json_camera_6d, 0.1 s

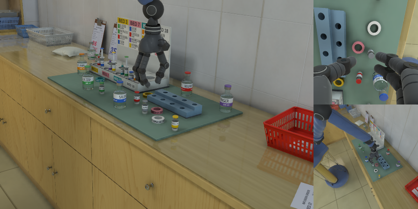R -20 -95 1406, -3 94 35, -78 20 -60, 39, tips 0 -32 177, 15 30 178, -15 30 178. Base. Camera 544, 4 -94 -34
{"arm": {"position": [-0.020, -0.095, 1.406], "rotation": [0.629, 0.289, -0.722, -0.777, 0.200, -0.597], "gripper": 0.039, "thumb": [0.000, -0.032, 0.177], "index": [0.015, 0.030, 0.178], "middle": [-0.015, 0.030, 0.178]}, "base": [0.000, 0.000, 0.000]}

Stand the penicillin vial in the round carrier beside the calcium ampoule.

{"arm": {"position": [0.008, -0.068, 1.366], "rotation": [0.629, 0.281, -0.725, -0.777, 0.202, -0.596], "gripper": 0.039, "thumb": [0.000, -0.032, 0.177], "index": [0.015, 0.031, 0.178], "middle": [-0.015, 0.031, 0.178]}, "base": [0.000, 0.000, 0.000]}
